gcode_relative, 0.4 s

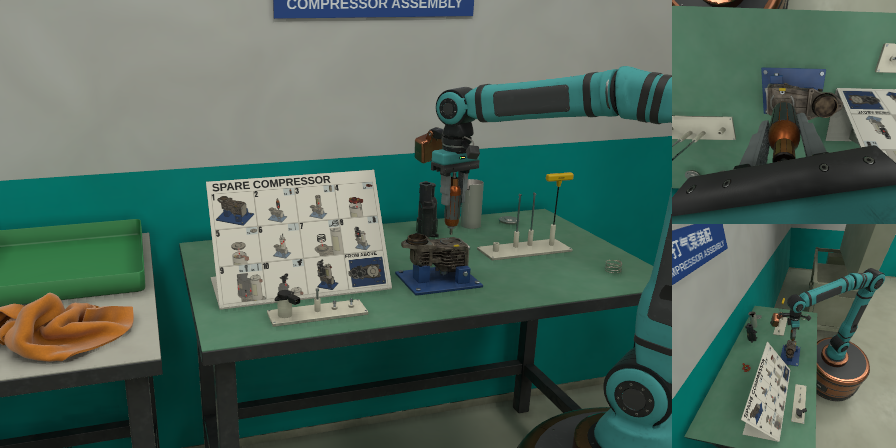R 520 194 956, 0 0 -100, -8 100 0, 37. Camera -814 1163 1444, 85 -42 -32, -44 -90 0

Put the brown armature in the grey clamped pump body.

G91 G1 X2.6 Y-2.0 Z-7.7 A0.0 B-0.2 C0.3 S27.2
